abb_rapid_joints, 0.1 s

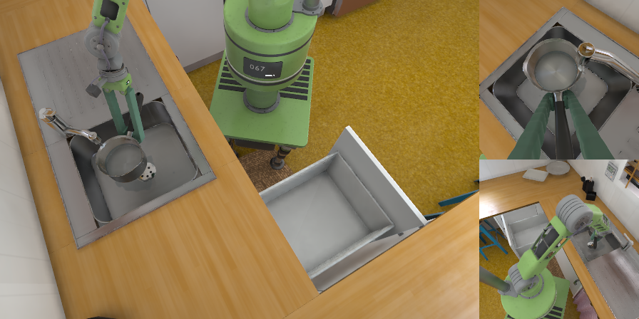R joints 44 36 106 -149 -27 -69, 576 -379 965, 34 0 -94, -3 -100 -1, 20. Torso joints 46. Camera 957 47 1788, -39 -7 -92, -16 99 -1
MoveAbsJ [43.6,36.3,105.6,-148.6,-26.6,-68.8], vmax, fine, tool0;
g_MoveTo 20.3;
Set_torso [46.3];

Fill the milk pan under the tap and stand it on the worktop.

MoveAbsJ [46.9,36.3,105.5,-147.6,-26.3,-69.6], vmax, fine, tool0;
g_MoveTo 1.0;
